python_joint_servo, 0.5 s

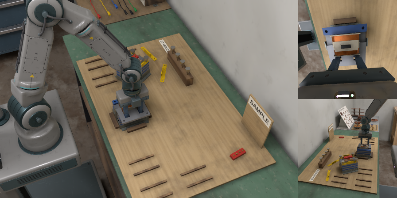R joints -17 16 -27 132 13 34 70, 413 -44 89, 0 0 -100, 100 0 0, 46. Torso joints 457. Base. Camera 143 -849 1138, 25 61 -76, 92 -39 -1
arm.servo_j([-0.305, 0.287, -0.477, 2.305, 0.234, 0.596, 1.223])
arm.gripper.move(0.046)
torso.move(0.457)
base.move(0.000, 0.000, 0.000)

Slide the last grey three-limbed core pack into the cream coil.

arm.servo_j([-0.252, 0.256, -0.510, 2.275, 0.205, 0.655, 1.166])
